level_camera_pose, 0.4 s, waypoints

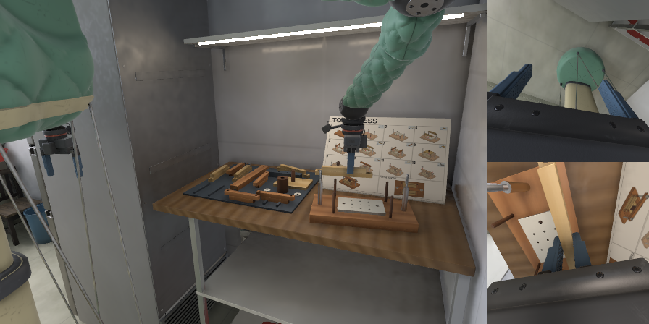R 338 332 973, -1 100 0, 33 0 94, 17. L -621 300 988, 0 100 0, 96 0 -26, 110. Base. Camera 1265, -2 28 96, 100 5 0
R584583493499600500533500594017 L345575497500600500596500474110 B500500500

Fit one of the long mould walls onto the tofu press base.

R597584488500600500531500595000 B500501500
